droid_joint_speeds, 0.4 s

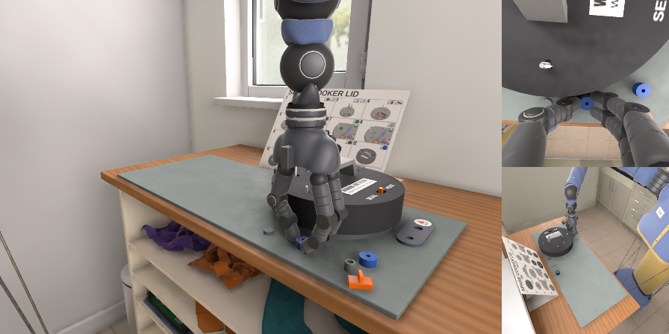R joints 112 50 -127 120 -67 1 -132, 645 -326 33, 1 -2 -100, 30 -95 2, 16, tips 0 -20 177, 15 18 179, -15 19 179. Torso joints 716. Base. Camera 362 -701 278, 43 86 -27, 89 -45 -1

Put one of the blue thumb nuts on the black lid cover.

[0.02, 0.00, 0.01, 0.01, -0.02, 0.02, 0.01, 1.00, 0.000, 0.013, -0.004, 0.000, -0.004, -0.004, 0.000, -0.007, -0.002, 0.000, 0.000, 0.000, 0.000]
